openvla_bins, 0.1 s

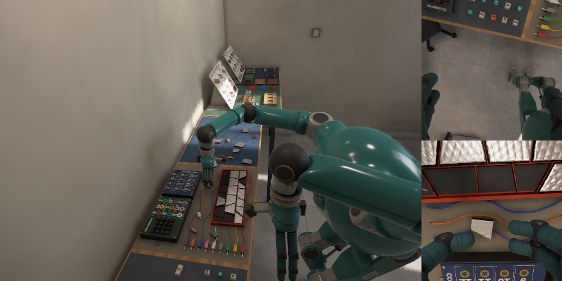R -2 178 1137, 9 86 50, -16 51 -85, 36, tips 0 -27 129, 12 26 131, -12 26 131. L 162 240 584, 8 85 52, 5 -52 85, 126, tips 0 75 145, 12 -74 147, -12 -74 147. Base. Camera 786, -8 -85 -52

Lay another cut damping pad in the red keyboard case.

127 131 133 129 135 133 73 128 128 128 128 128 128 128 128 128 128 128 128 128 128 128 255 128 128 128 128 128 128 128 128 128 128 128 128
